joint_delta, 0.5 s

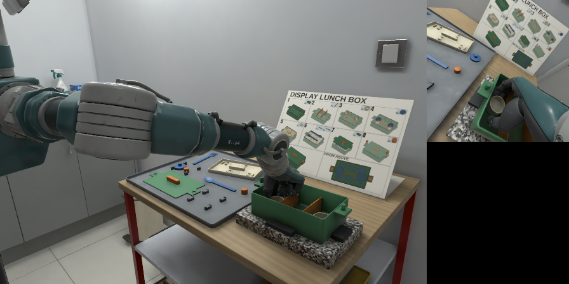R joints 53 101 -72 94 108 -35 -6, 435 -531 53, 1 14 -99, 99 -10 -1, 47, tips 15 15 124, 24 77 125, 6 77 125, -10 40 60, -22 39 54. Torso joints 666. Base. Camera -190 -855 434, 73 61 -30, 63 -78 -4

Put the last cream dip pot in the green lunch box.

R510510529506495461512503t500500500i500501500m500506500r500500510l500500504 B500500500
